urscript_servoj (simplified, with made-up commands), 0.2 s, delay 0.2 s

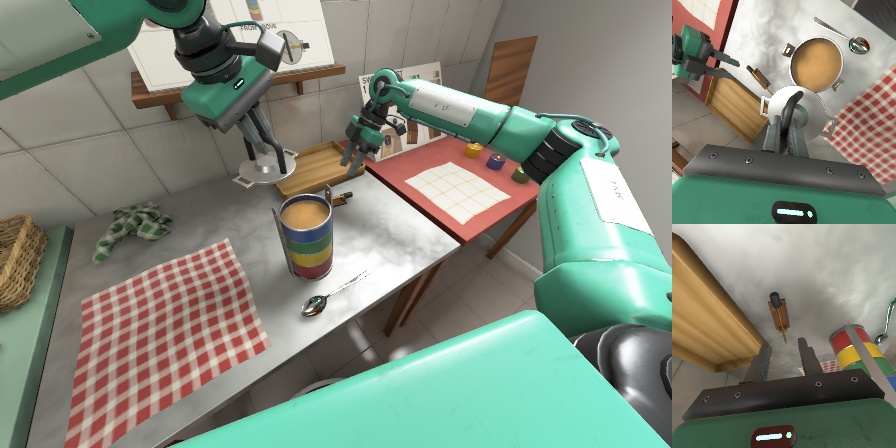R joints 94 48 -86 87 -66 82 -56, 649 -225 131, -3 44 -90, -100 -8 0, 41. L joints 111 23 -77 103 103 -89 -57, 518 -18 298, 22 -26 -94, -59 73 -34, 11. Torso joints 493. Base. Camera 132 -25 483, 65 -21 -73, -30 -95 0
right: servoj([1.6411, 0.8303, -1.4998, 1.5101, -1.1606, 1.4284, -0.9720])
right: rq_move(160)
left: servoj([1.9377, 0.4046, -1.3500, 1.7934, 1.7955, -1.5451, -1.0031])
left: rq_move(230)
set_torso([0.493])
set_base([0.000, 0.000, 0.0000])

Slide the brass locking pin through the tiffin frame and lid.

right: servoj([1.5411, 0.8579, -1.5032, 1.4326, -1.1483, 1.3545, -1.0879])
left: servoj([1.9304, 0.3116, -1.2697, 1.8731, 1.8933, -1.5225, -1.1520])
left: rq_move(255)
set_torso([0.492])
set_base([0.000, 0.000, -0.0003])
